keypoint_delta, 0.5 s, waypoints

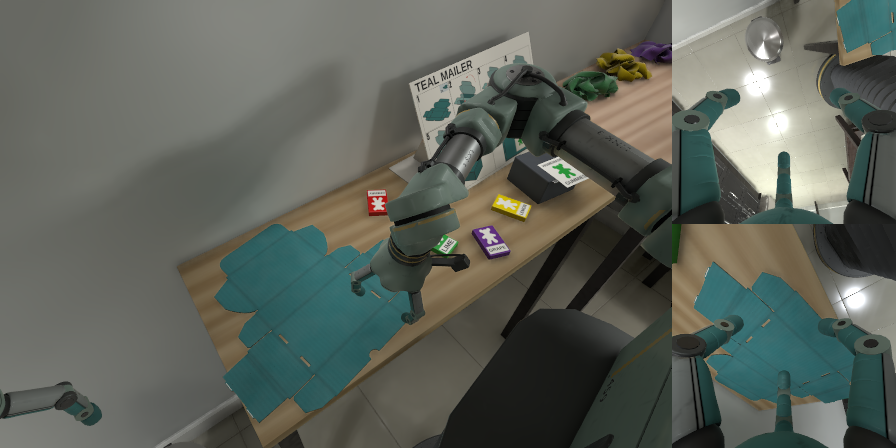R 74 583 367, -9 98 15, -52 9 -85, 91, tips 0 -59 147, 44 26 147, -44 26 147. L -314 406 71, 0 100 0, 71 0 71, 111, tips 0 65 147, 54 -31 147, -54 -31 147. Base. Camera 675, -3 74 67, 100 4 0

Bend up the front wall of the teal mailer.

R515547471469498481515497537t500519494i485492489m515492489 L500500500504500505495500495t500502499i504498499m496498499 B500500500
